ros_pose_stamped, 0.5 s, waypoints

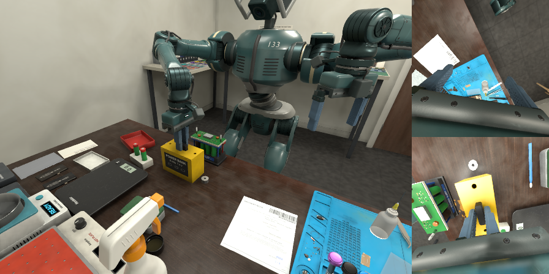R 541 -56 105, 0 0 -100, 100 0 0, 18. L 401 323 231, 0 -1 -100, -76 65 -1, 110. Base. Camera 950 316 436, -72 -49 -48, -57 82 0
right_pose: {position: {x: 0.5407, y: -0.0561, z: 0.1054}, orientation: {x: 0.707, y: 0.707, z: -0.001, w: 0.002}}
right_gripper: {position: 0.0182}
left_pose: {position: {x: 0.4013, y: 0.3232, z: 0.2308}, orientation: {x: -0.416, y: 0.909, z: -0.003, w: 0.000}}
left_gripper: {position: 0.1100}
base: {forward: 0.0000, left: 0.0000, turn_left: 0.000}

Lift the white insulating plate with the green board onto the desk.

right_pose: {position: {x: 0.5404, y: -0.0560, z: 0.1194}, orientation: {x: 0.707, y: 0.707, z: -0.001, w: 0.002}}
right_gripper: {position: 0.0242}
left_pose: {position: {x: 0.4012, y: 0.3233, z: 0.2310}, orientation: {x: -0.416, y: 0.909, z: -0.003, w: 0.000}}
base: {forward: 0.0001, left: 0.0000, turn_left: 0.000}
